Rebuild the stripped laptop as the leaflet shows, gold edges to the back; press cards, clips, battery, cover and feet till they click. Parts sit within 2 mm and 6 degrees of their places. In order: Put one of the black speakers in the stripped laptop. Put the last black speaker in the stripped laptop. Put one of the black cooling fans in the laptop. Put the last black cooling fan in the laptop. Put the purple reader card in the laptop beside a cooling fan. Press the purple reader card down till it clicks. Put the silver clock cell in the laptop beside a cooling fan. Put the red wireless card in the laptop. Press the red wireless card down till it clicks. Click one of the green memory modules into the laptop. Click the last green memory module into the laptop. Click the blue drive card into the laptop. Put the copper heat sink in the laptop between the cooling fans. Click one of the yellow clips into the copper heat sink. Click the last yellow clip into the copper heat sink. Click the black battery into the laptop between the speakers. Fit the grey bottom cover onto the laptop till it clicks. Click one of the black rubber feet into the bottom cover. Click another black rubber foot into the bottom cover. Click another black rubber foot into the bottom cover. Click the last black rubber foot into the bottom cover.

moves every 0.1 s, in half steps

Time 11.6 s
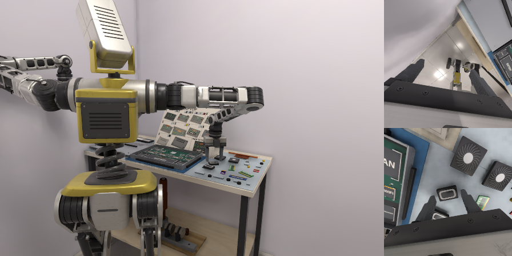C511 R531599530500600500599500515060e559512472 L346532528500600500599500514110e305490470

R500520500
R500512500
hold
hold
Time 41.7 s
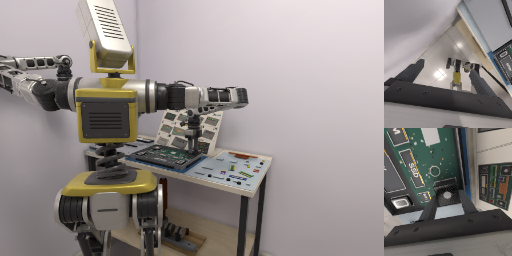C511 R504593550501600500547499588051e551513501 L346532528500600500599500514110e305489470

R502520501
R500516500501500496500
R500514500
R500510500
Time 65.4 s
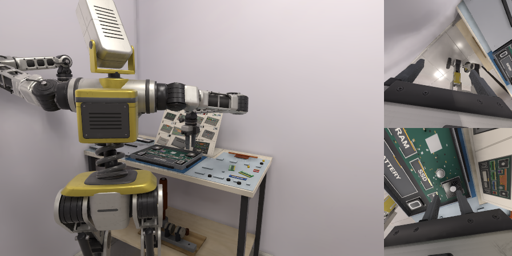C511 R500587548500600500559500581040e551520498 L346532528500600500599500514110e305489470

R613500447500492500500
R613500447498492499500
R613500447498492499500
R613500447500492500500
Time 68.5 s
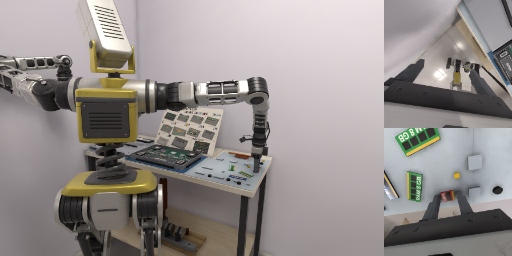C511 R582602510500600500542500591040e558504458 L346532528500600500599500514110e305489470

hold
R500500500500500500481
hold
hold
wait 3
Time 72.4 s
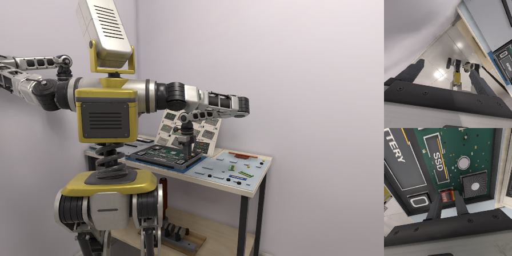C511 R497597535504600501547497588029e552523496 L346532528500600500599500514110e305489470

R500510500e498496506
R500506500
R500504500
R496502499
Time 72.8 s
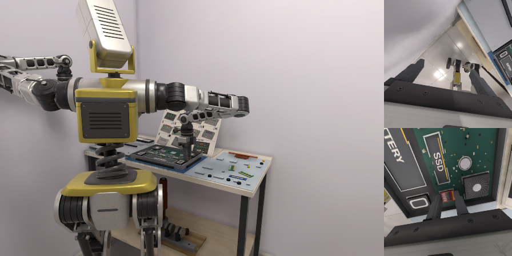C511 R496598535504600501547497588029e552522496 L346532528500600500599500514110e305489470

R496502499
R498504499499500504500
R500504500498500510500
R500506500
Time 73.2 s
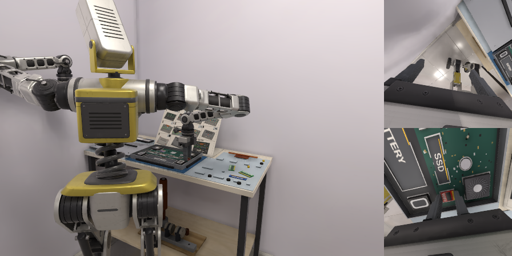C511 R496598535500600500547500588029e552522495 L346532528500600500599500514110e305489470

R502506501
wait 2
R500504500
R500502500500500500510
R500500500500500500507
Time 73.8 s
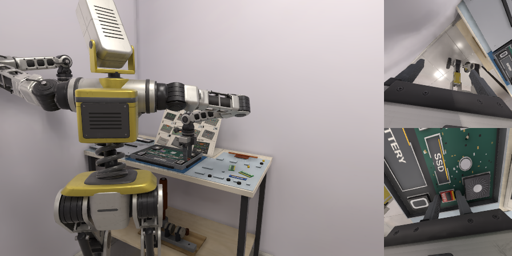C511 R496598535499600500547500588039e553522495 L346532528500600500599500514110e305489470

hold
hold
hold
R500494500
R500488500
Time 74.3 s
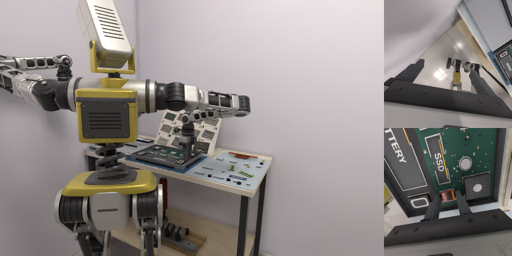C511 R496598535500600500547500588036e553521495 L346532528500600500599500514110e305489470

R500490500
R500494500
hold
hold
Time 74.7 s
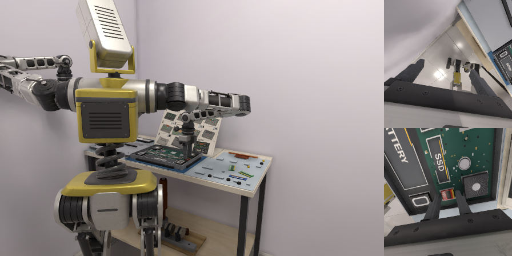C511 R496596535500600500547500588036e553521495 L346532528500600500599500514110e305489470

R500500500500500500464
hold
hold
hold
R500502500
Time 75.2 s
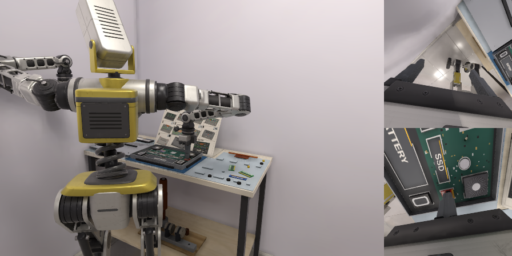C511 R496596535500600500547500588000e553521495 L346532528500600500599500514110e305489470

R500506500
R500510500
R500512500
R500512500
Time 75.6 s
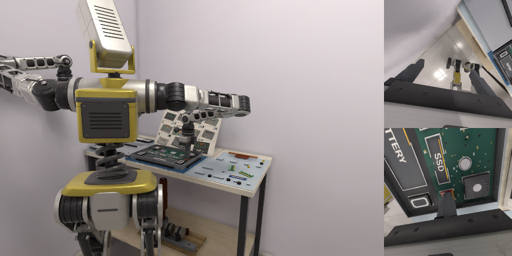C511 R496598535500600500547500588000e553521495 L346532528500600500599500514110e305489470

R500514500
R500516500
R500518500
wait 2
R500498500
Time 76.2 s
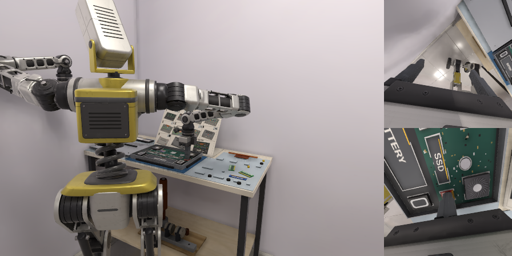C511 R496598535500600501547499588000e553522495 L346532528500600500599500514110e305489470

R500478500
R500448500
R500430500
R500438500
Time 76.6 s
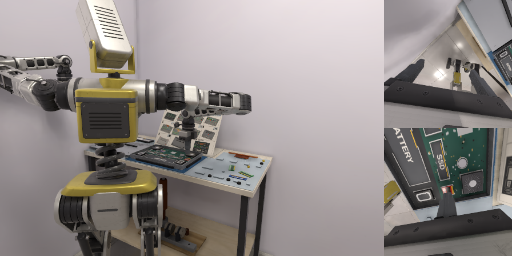C511 R496591535500600500547500588000e554519493 L346532528500600500599500514110e305489470

R500456500
R500478500
R500492500
hold
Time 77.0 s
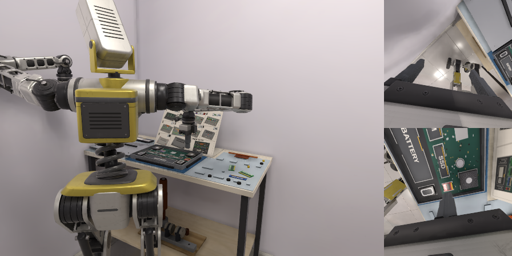C511 R496583535500600500547500588000e554517492 L346532528500600500599500514110e305489470

hold
B501500501
B501500508
B500500517
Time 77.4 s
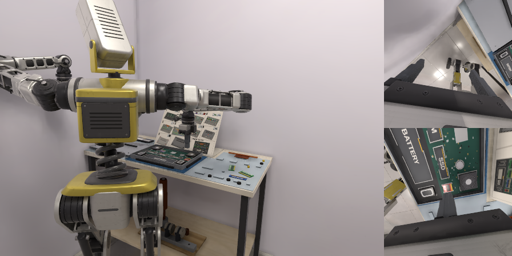C511 R495583536500600500546500589000e554517494 L345532527500600500599500516110e305489469

B500500519
B500500511
hold
hold
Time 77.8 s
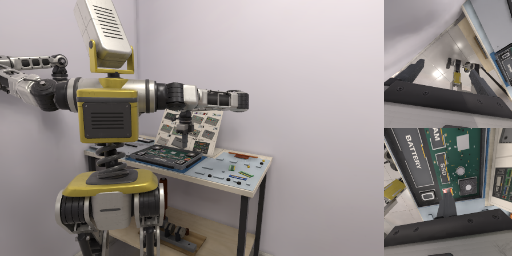C511 R492583538500600500543500590000e552517498 L343532525500600500598500518110e305489464

hold
hold
R508500497500512500500
R519500490500526500500
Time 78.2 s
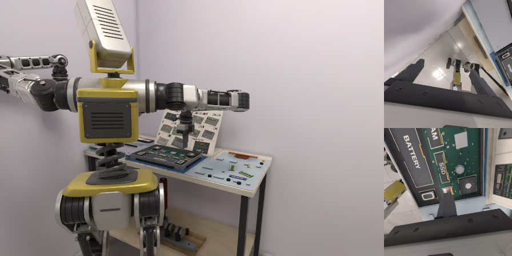C511 R493583537500600500546500589000e552517497 L343532525500600500598500518110e305489465

R530502484500540500500
R538502480500552500540
R544502476500560500500
R546502475500564500500
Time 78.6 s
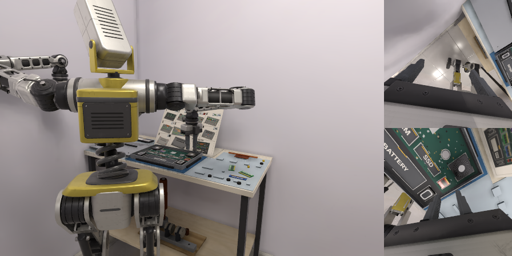C511 R501583533500600501575500566037e555513488 L343532525500600500598500518110e305489465

R547504473500566500500
R547504473499566502500
R546502475499566502500
R546502475500566500500
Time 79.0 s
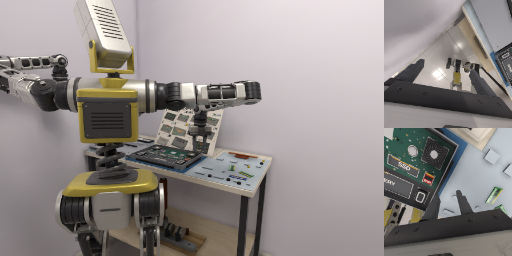C511 R511584528499600500598500522040e557506477 L343532525500600500598500518110e305489465

R547502473500566500500e498478450
R549502474500566500500e499478448
R548502476500566500500e496478454
R548502476500566500500e494478455
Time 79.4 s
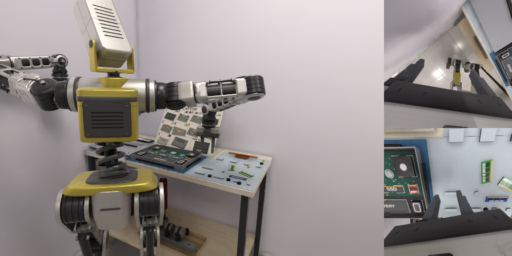C511 R521584523500600501596501473040e557501466 L343532525500600500598500518110e305489465

R547504473498566499500
R549502474498566499500
R548502476500566500500
R546502475500566500500
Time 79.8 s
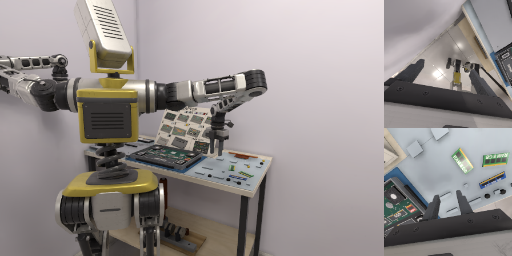C511 R533585516500600500567500425040e555497457 L343532525500600500598500518110e305489465

R546502475500566500500e490490464
R547502473500566500500e490492466
R548502476500566500500e490492470
R549502474500566500500e489492472
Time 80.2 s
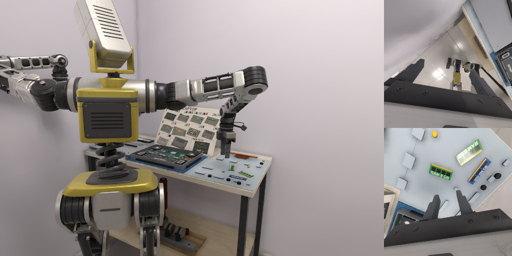C511 R543585511500600500522500403040e553494450 L343532525500600500598500518110e305489465

R547502473500566500500e489492472
R546502475500566500500e490494477
R546504475500566500500
R548504476500566500500
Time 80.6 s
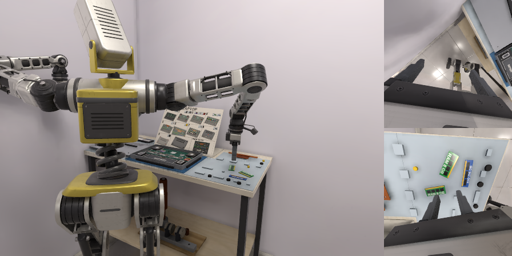C511 R552586506500600500479500402040e551493444 L343532525500600500598500518110e305489465

R549506474500566500500
R546510475500564500500
R543512478498560499500e498504489
R538516480498554499500
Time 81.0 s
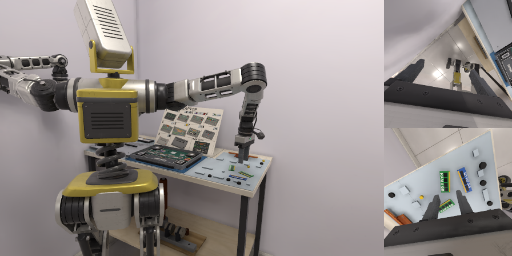C511 R563588500500600500432500427040e550493442 L343532525500600500598500518110e305489465

R527522485501542498500
R516524491501528498500
R508516497
hold
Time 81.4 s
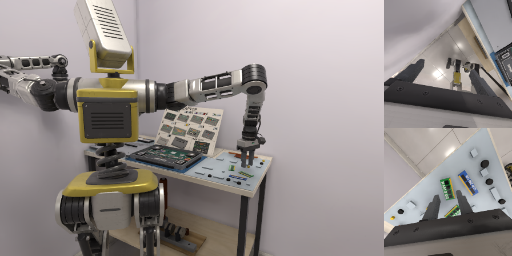C511 R567592499500600500420500440040e551494443 L343532525500600500598500518110e305489465

R500500500500500500500
hold
R500500500
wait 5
R501502498
hold
R500500500
hold
R500502500
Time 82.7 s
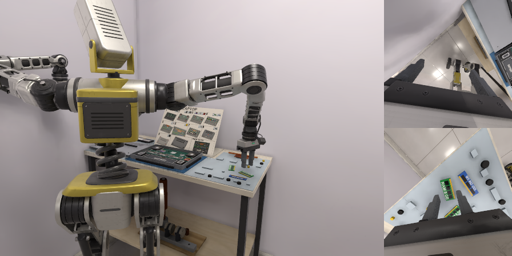C511 R567592498500600500420500440040e551494443 L343532525500600500598500518110e305489465

R500516500500498500500
R499530502
R497536503500496500500
R499534502
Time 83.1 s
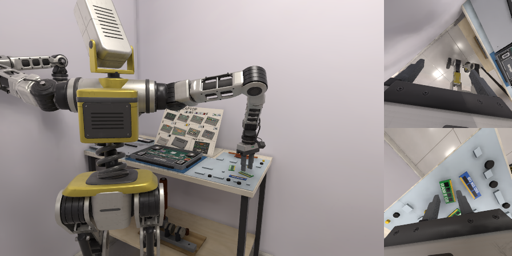C511 R566598499500600500421500438040e552495446 L343532525500600500598500518110e305489465

R500528500
R500520500
R500510500
R500504500
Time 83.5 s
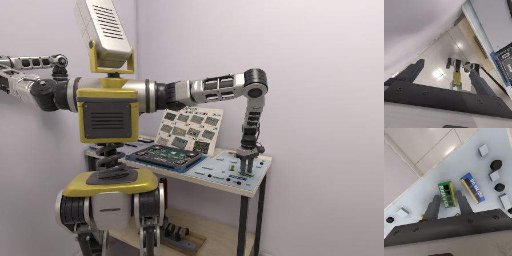C511 R566602499500600500421500438040e553497448 L343532525500600500598500518110e305489465

R500502500
hold
hold
R500500500500500500481
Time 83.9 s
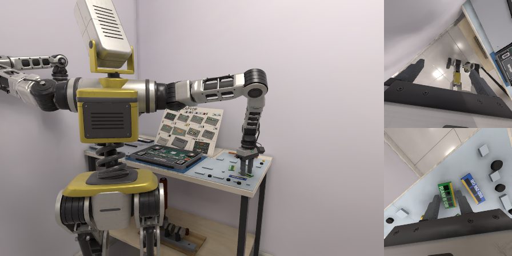C511 R566602499500600500421500438040e553497448 L343532525500600500598500518110e305489465

hold
hold
hold
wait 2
R500480500500498500490
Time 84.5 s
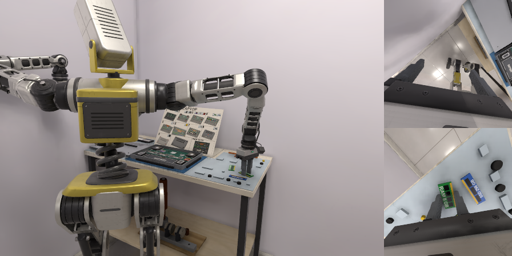C511 R566602499500600500421500438029e553497448 L343532525500600500598500518110e305489465

R497458501500496500500e489488474
R490438505500482500500e484482468
R479428511500464500500e483478468
R457438522500448500500
